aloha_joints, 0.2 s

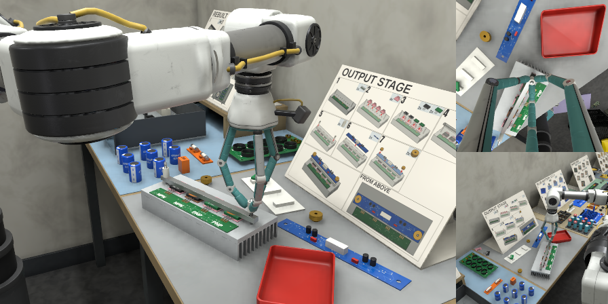R joints 50 95 -41 111 -87 90 13, 400 -449 868, 0 0 -100, -100 -9 0, 10, tips 0 -12 199, 10 6 199, -9 5 199. Torso joints 249. Base. Camera -59 -1003 1246, 55 75 -36, 80 -59 0
[0.872, 1.650, -0.715, 1.942, -1.511, 1.572, 0.223, 0.05, 0.000, -0.012, 0.199, 0.010, 0.006, 0.199, -0.009, 0.005, 0.199, 0.249, 0.000, 0.000, 0.000]

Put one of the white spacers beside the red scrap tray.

[0.886, 1.647, -0.692, 1.941, -1.500, 1.608, 0.226, 0.00, 0.000, -0.007, 0.198, 0.004, 0.002, 0.197, -0.002, 0.001, 0.197, 0.249, 0.000, 0.000, 0.000]
